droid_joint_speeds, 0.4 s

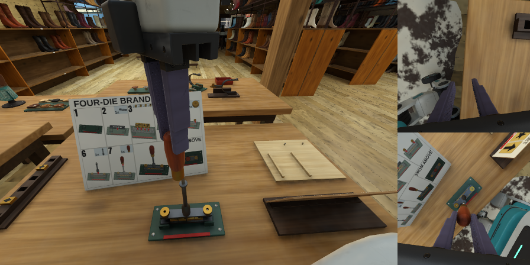R joints 143 24 -101 98 -40 96 148, 331 -71 304, 0 0 -100, -97 -24 0, 31. L joints 111 75 -97 127 102 -97 -45, 340 310 98, 0 0 -100, 99 -13 0, 38. Torso joints 240. Base. Head -24 36. Camera 150 -35 444, 74 -33 -59, -41 -91 0

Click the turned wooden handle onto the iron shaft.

[-0.03, 0.07, -0.03, 0.11, -0.05, -0.06, 0.00, 0.86, 0.00, 0.00, 0.00, 0.00, 0.00, 0.00, 0.00, 0.70, 0.000, 0.000, 0.000, 0.000, 0.00, 0.00]
